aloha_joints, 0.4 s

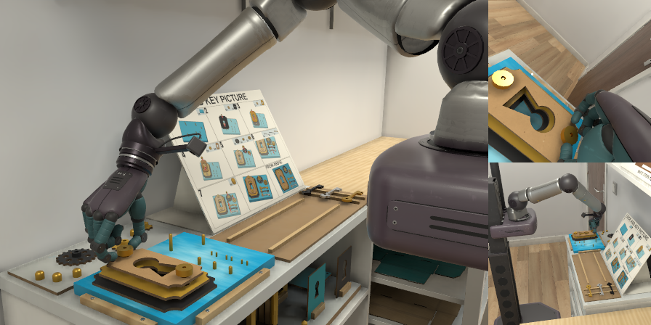R joints 29 70 46 87 -11 40 -93, 532 121 46, 1 -1 -100, -11 99 -1, 18, tips 17 24 106, 17 70 107, 7 44 74, -10 41 66, -21 39 59. Torso joints 791. Base. Camera 7 582 346, 53 -82 -22, -84 -55 0
[0.511, 1.220, 0.807, 1.527, -0.194, 0.695, -1.630, 0.19, 0.017, 0.024, 0.106, 0.017, 0.070, 0.107, 0.007, 0.044, 0.074, -0.010, 0.041, 0.066, -0.021, 0.039, 0.059, 0.791, 0.000, 0.000, 0.000]

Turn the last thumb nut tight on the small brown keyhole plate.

[0.237, 1.377, 0.857, 1.094, -0.511, 1.500, -2.362, 0.18, 0.016, 0.024, 0.107, 0.017, 0.071, 0.107, 0.007, 0.044, 0.075, -0.010, 0.041, 0.066, -0.022, 0.039, 0.059, 0.792, 0.000, 0.000, 0.000]
